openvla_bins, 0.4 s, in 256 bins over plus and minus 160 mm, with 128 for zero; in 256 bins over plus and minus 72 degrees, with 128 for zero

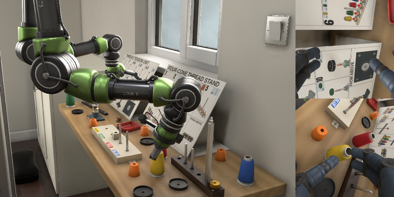R 30 142 969, -16 44 88, 41 -78 47, 19, tips 0 -19 145, 12 18 146, -12 18 146. L -76 -43 1503, 60 68 42, -72 68 -8, 81, tips 0 50 146, 12 -48 147, -12 -48 147. Base. Camera 513, 1 -96 -27

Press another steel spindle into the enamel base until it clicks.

152 141 122 147 174 164 40 128 128 128 128 128 128 128 128 128 128 128 128 128 128 128 164 128 128 128 128 128 128 128 128 128 128 128 128
